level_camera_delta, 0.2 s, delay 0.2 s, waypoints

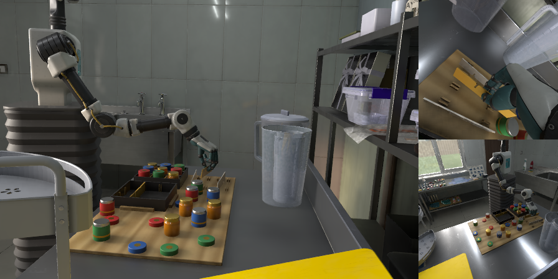R 3 371 1404, 0 100 0, 100 0 -8, 0, tips 16 42 124, 21 56 126, 5 54 124, -10 40 66, -22 39 59. Base. Camera 1253, 1 18 98, 100 -3 0

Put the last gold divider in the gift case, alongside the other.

R443466435500499500501t501513495i500494498m500494497r500500500l501500500 B500500500
